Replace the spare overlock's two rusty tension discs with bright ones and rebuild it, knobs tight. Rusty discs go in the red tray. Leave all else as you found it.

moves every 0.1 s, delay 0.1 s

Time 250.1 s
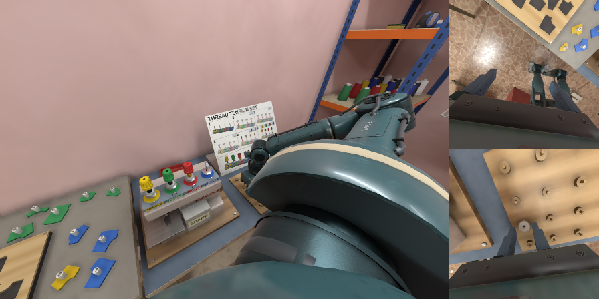C537 R529633348499600499586501551033e588537328 L391562210501600500563500578110e409510137 E449537

R499507500
R500504500
hold
R500500501501500500500
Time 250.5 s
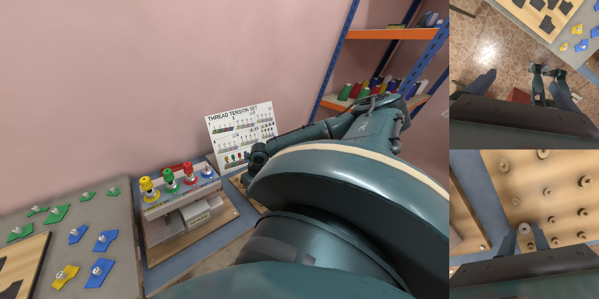C537 R529635348499600499586501551033e587538329 L391562210501600500563500578110e409510137 E449537

hold
R500500500
R500500499500500500485
hold
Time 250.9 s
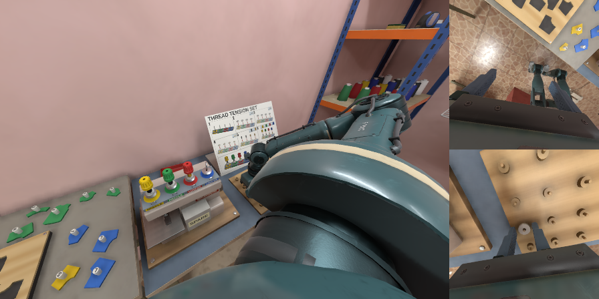C537 R529635348499600500586501551031e587538329 L391562210501600500563500578110e409510137 E449537

R500500500
hold
R500499500
R500495500500500500494
R500489500
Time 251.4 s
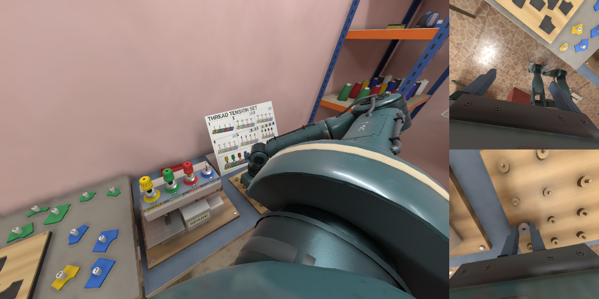C537 R529635348499600500586501551023e588537329 L391562210501600500563500578110e409510137 E449537

R500479500
R499469500e511495487
R494459499e510497487
R486454497e507500492
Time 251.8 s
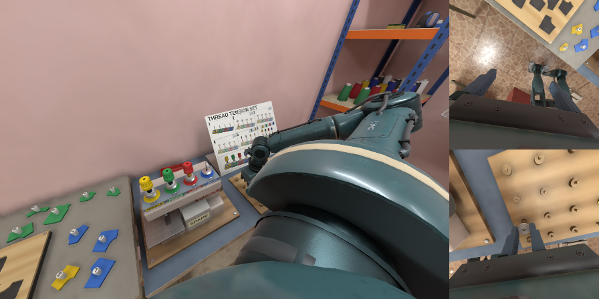C537 R529624348499600500586501551023e592535324 L391562210501600500563500578110e409510137 E449537

R474454495
R464456494
R459457493
R457457493
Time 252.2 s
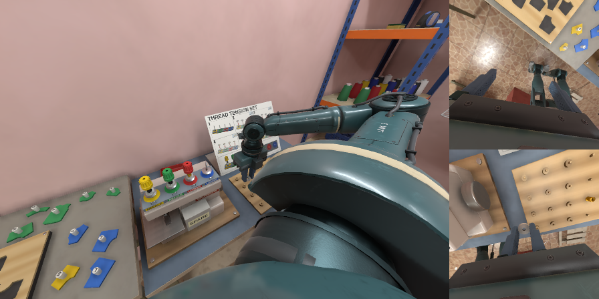C537 R517605346499600500586501552023e587538329 L391561210500600500563500578110e409510137 E449537

R457457493
R458457493
R459459492
R462462493
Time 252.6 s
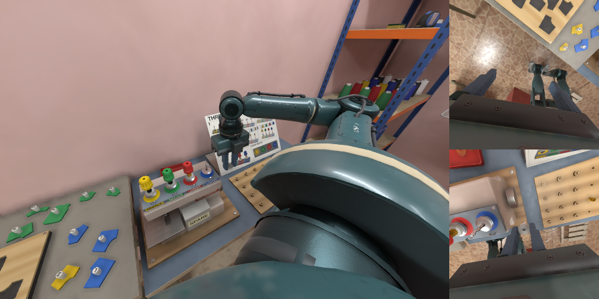C537 R502589343500600500585500552023e576542339 L391561210500600500563500578110e409510137 E449537

R467469494
R473478495
R481493496
R487506497
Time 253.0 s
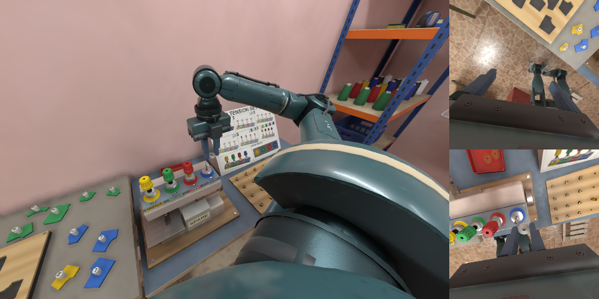C537 R487575341500600500586500552023e557544349 L391562210501600500563500578110e409510137 E449537

R493512499
R497512500
R500507500
hold
